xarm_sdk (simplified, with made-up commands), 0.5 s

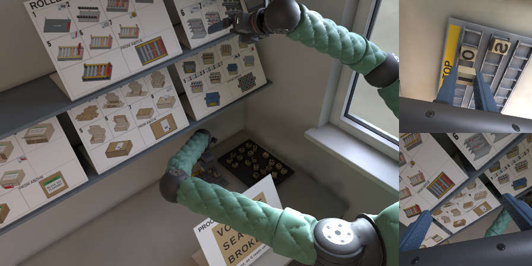R 589 440 945, 69 52 -51, 29 -84 -46, 110. L 873 503 70, 0 0 -100, -91 -42 0, 25. Base. Camera -372 644 1442, 74 -8 -67, -15 -99 -5
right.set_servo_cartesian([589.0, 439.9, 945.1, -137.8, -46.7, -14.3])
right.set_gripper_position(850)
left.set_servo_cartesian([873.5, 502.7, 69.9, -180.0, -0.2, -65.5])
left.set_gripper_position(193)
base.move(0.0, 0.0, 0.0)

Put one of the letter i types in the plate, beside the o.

right.set_servo_cartesian([589.4, 440.2, 944.8, -137.9, -46.6, -14.3])
left.set_servo_cartesian([874.8, 502.5, 43.4, -180.0, -0.2, -65.5])
left.set_gripper_position(0)
base.move(0.1, -0.1, 0.0)
